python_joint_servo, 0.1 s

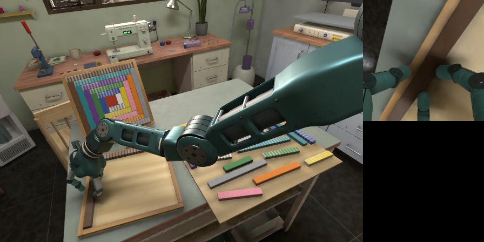R joints -27 40 49 40 -50 126, 584 336 39, 10 21 -97, -42 -88 -23, 41, tips 0 -29 152, 25 14 153, -25 15 153. Torso joints 695. Base. Camera 73 330 583, 64 -48 -60, -64 -76 -7
arm.servo_j([-0.464, 0.691, 0.854, 0.701, -0.866, 2.206])
arm.gripper.move(0.041)
arm.move_thumb(0.000, -0.029, 0.152)
arm.move_index(0.025, 0.014, 0.153)
arm.move_middle(-0.025, 0.015, 0.153)
torso.move(0.695)
base.move(0.000, 0.000, 0.000)

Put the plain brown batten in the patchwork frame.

arm.servo_j([-0.469, 0.708, 0.841, 0.675, -0.881, 2.223])
arm.gripper.move(0.042)
arm.move_thumb(0.000, -0.030, 0.152)
arm.move_index(0.026, 0.015, 0.153)
arm.move_middle(-0.026, 0.015, 0.153)
